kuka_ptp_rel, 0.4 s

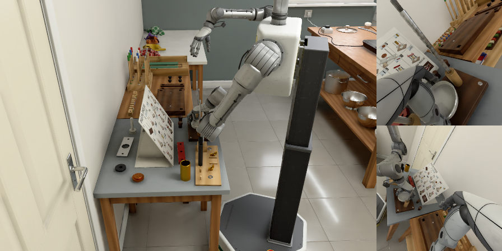R joints 11 88 -6 119 109 -62 -31, 502 -419 374, 0 0 -100, 50 87 0, 104, tips 9 -10 133, 25 112 135, 6 113 135, -11 113 131. L joints 31 6 -86 94 -8 -92 94, 427 -122 52, 1 1 -100, -100 1 -1, 89, tips 10 0 134, 25 -106 137, 7 -104 135, -11 -47 60. Torso joints 854. Base. Camera -28 1447 1007, 27 -82 -51, -95 -31 0

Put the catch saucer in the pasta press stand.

L: PTP_REL {A1 -0.33, A2 0.08, A3 -0.09, A4 -0.30, A5 -0.37, A6 0.40, A7 0.37}
L: GRIP(74.1)
L: SET_thumb({thumb_x -1.0, thumb_y 0.0, thumb_z -0.9})
